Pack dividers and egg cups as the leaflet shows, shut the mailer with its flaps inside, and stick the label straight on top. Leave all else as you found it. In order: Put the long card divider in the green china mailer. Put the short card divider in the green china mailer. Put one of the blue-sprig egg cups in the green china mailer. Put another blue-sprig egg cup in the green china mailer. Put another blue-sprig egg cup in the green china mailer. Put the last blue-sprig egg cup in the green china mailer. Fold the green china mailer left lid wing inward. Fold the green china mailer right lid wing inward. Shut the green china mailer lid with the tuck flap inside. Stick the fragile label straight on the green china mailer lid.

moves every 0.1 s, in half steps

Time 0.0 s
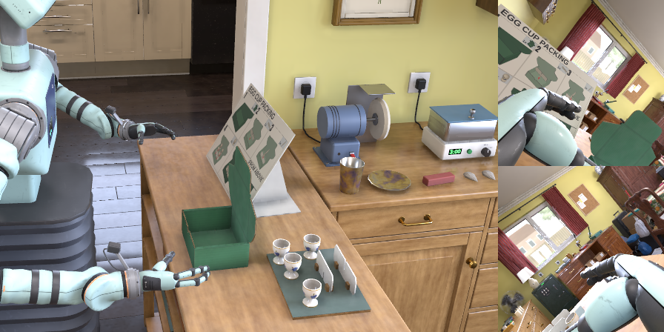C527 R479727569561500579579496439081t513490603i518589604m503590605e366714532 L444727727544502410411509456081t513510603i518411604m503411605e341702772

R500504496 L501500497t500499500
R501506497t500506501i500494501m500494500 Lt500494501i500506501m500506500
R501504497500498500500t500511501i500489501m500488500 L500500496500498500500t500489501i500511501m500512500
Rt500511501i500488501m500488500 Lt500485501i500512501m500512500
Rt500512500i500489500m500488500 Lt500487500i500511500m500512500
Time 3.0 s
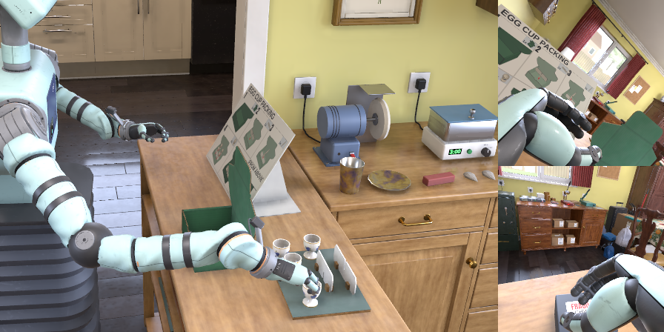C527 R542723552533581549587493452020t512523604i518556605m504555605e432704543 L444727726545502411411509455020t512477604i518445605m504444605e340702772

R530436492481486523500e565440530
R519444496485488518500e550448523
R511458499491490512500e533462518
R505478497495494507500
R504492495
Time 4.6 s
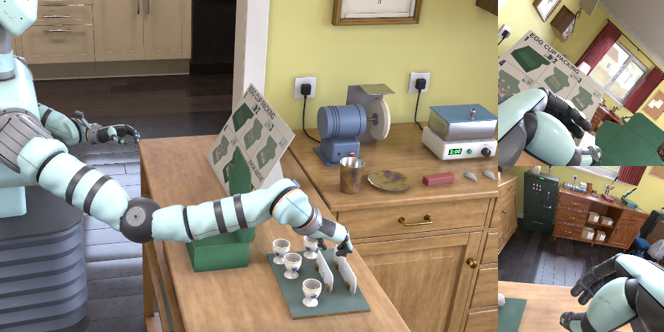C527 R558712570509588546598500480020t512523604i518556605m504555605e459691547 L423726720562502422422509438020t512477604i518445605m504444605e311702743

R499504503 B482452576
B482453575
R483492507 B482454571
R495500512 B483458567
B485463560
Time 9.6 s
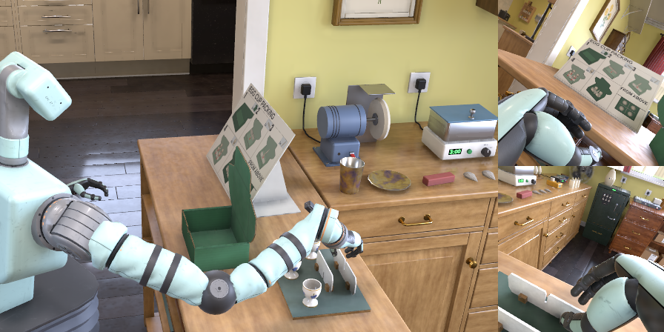C527 R570746614490588545598501521020t512523604i518556605m504555605e494730547 L407767709589517457455511411020t512477604i518445605m504444605e292741689

L626502536510506522500
L641490521509512525500e624544549
L649474503510518526500e640534545
L652458480511524528500e654516544
L649442459516530528500e662494542
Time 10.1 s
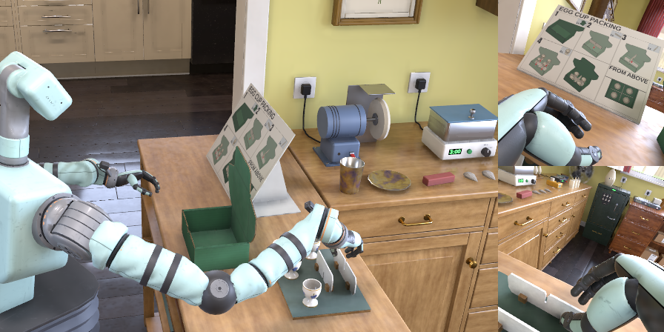C527 R570746614490589545598500521020t512523604i518556605m504555605e494730547 L446763713576540448441508419020t512477604i518445605m504444605e327751702

R496502498 L638430440520534528500e665470535
L625418425526538529500e662450526
L605414413529540527500e653434514
L584414409533540525500e640424503
L563416412534538524500e623418495
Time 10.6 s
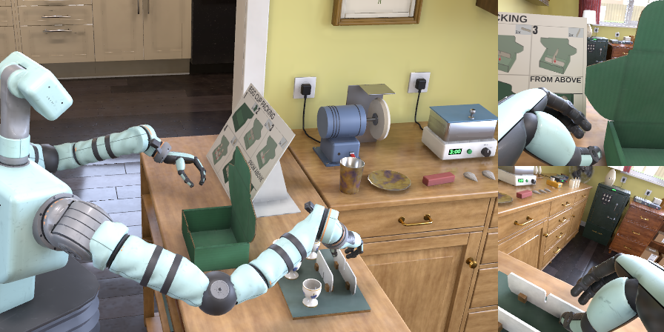C527 R570746614490588545598501521020t512523604i518556605m504555605e494730547 L477742692542569440415506447020t512477604i518445605m504444605e368738707

L545424417532534521500e605418486
L530432428532528516500e586426481
L518444442528524514500e569436479
L509458456522518511500e552448482
L504472470516512507500e533464486
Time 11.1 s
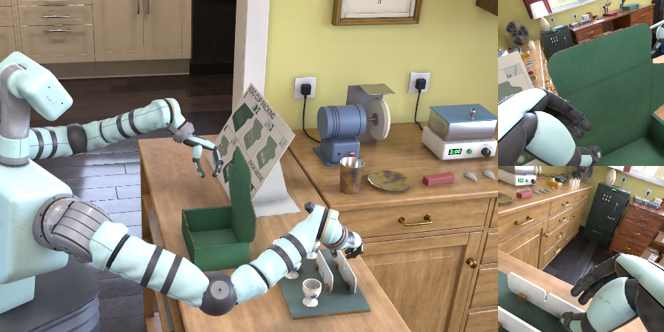C527 R570746613490588546598501521020t512523604i518556605m504555605e494730547 L485725673515589456404502473020t512477604i518445605m504444605e391718702

L500486484508506502500
hold
hold
L497502502500500500500
R497500499
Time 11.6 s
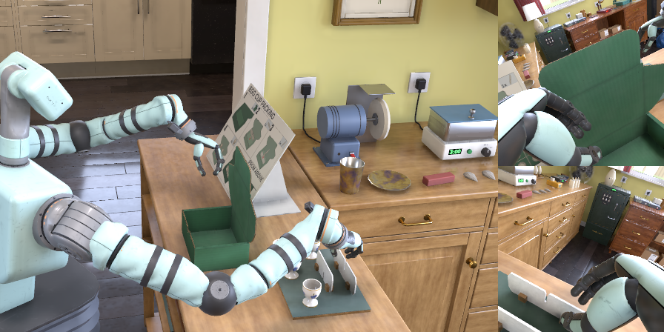C527 R570746614490588546598501521020t512523604i518556605m504555605e494730547 L486724672513590458403502475020t512477604i518445605m504444605e391717701

R507506508 L497500499
R538522538502500499500
R555532556
R533522539
R507506512
